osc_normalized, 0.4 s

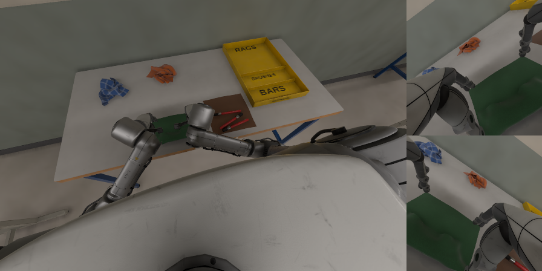R 466 -70 882, 0 7 -100, 100 -7 0, 104, tips 9 -10 133, 25 108 136, 7 113 135, -11 44 72. L 477 105 881, 0 -7 -100, -100 7 0, 101, tips 9 5 135, 25 -111 135, 7 -114 135, -11 -43 78. Base. Camera 112 -19 1462, 41 -14 -90, -31 -95 0

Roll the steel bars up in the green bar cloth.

[0.031, -0.004, -0.008, -0.002, -0.006, 0.000, -0.80, 0.012, 0.056, 0.005, -0.002, -0.041, 0.003, -0.001, -0.046, 0.002, 0.000, 0.000, 0.000, 0.031, 0.003, -0.008, 0.000, 0.000, 0.000, -0.82, 0.008, -0.051, 0.002, -0.002, 0.043, 0.006, 0.000, 0.047, 0.000, 0.000, -0.001, -0.028, 0.000, 0.000, 0.000]
